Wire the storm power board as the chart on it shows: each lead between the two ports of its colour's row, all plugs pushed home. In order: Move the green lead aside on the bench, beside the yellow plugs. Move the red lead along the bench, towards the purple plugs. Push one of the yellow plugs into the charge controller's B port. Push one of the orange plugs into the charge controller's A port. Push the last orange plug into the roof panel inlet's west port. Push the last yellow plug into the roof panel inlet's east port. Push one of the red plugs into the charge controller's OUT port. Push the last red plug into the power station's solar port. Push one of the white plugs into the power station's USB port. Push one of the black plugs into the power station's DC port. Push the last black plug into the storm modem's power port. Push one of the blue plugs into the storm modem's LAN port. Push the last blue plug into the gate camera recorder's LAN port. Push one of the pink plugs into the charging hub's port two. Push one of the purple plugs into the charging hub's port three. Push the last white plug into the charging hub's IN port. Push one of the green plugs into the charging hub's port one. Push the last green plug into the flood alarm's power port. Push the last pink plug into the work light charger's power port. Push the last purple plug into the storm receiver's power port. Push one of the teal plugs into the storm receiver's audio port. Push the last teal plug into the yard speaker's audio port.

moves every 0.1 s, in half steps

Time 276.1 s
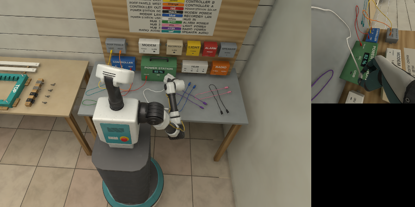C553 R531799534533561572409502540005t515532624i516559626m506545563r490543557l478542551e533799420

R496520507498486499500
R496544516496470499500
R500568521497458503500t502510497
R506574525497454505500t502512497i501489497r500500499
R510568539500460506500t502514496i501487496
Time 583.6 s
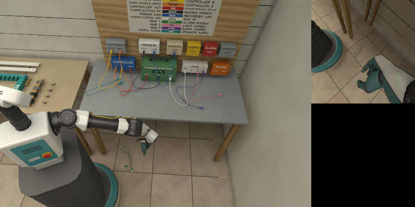C553 R481876418490585448474549583014t515526624i515568626m506543574r490540566l478539559e469751399

R562536494518534479500
R548526495514526482500
R526512498507514488500
R508502500
hold
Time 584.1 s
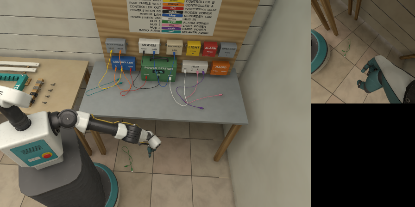C553 R490881417491589456492543590014t515526624i515568626m506543574r490540566l478539559e466758393

R494496501502500500500
hold
hold
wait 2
R499496502
R499494502
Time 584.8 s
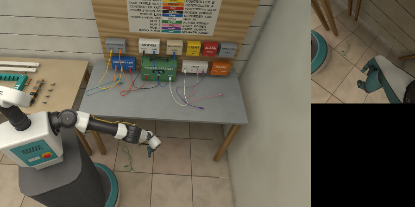C553 R490881417491590457492543590014t515526624i515568626m506543574r490540566l478539559e466757393

R499494502
hold
hold
R496496501
R493504506504504499500
R485516516512510497500
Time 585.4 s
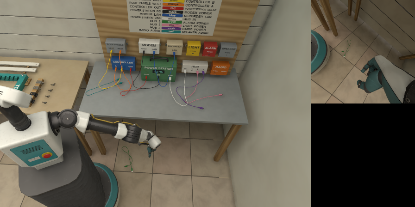C553 R490881418491590457492543590014t515526624i515568626m506543574r490540566l478539559e466758393

R475532526519516495500
R465546535525522494500
R455558543533528492500
R442564550537534489500
R431566555536540488500
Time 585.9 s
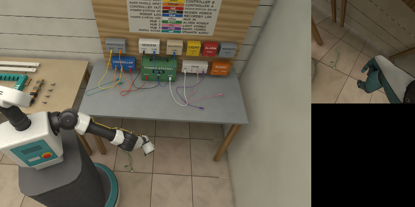C553 R481895428490598482514520597014t515526624i515568626m506543574r490540566l478539559e459771388

R416568561537544489500
R405564561533548490500
R394558557529546491500
R391552552524546490500
R386544547519542494500
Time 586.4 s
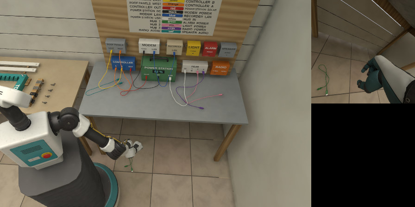C553 R459912443496599511551492586014t515526624i515568626m506543574r490540566l478539559e439792385

R388534540513538495500
R399526532509532496500
R416518526505526497500
R437510519504518499500
R463504511502510500500
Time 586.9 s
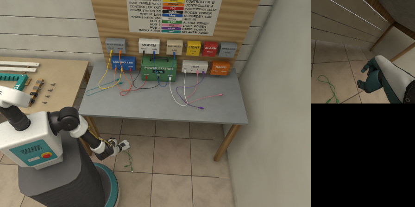C553 R436918451503598519571484568014t515526624i515568626m506543574r490540566l478539559e420802389

R484500504
R496496501500502500500
hold
hold
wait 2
R500498500
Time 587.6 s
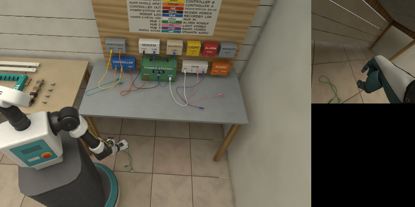C553 R434918451503598520573484567014t515526624i515568626m506543574r490540566l478539559e419803389

R502500500
hold
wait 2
R498498500
R498504500e500506502
R498512500e500516502
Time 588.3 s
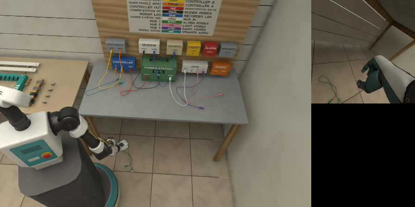C553 R434919451503598520573484567014t515526624i515568626m506543574r490540566l478539559e419803390

R500520498e502524500
R500526500e502530500
R500534500e502538501
R498542500e499546504
R500548498e494548508
